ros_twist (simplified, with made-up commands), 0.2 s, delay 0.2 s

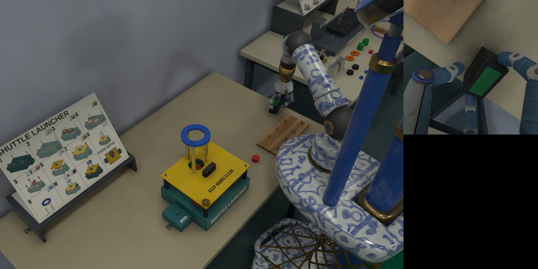R 522 -269 787, 0 1 -100, 92 39 0, 62, tips 0 -19 147, 44 25 146, -42 23 147. Base. Camera -394 951 2022, 56 -44 -70, -62 -78 0

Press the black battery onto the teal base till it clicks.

twist: {linear: {x: 0.000, y: 0.000, z: 0.000}, angular: {x: 0.00, y: 0.00, z: 0.00}}
gripper: {position: 0.057}
thumb: {thumb_x: 0.000, thumb_y: 0.015, thumb_z: 0.000}
index: {index_x: 0.000, index_y: 0.000, index_z: 0.000}
middle: {middle_x: 0.000, middle_y: 0.000, middle_z: 0.000}
cmd_vel: {linear: {x: 0.000, y: 0.000}, angular: {z: 0.00}}
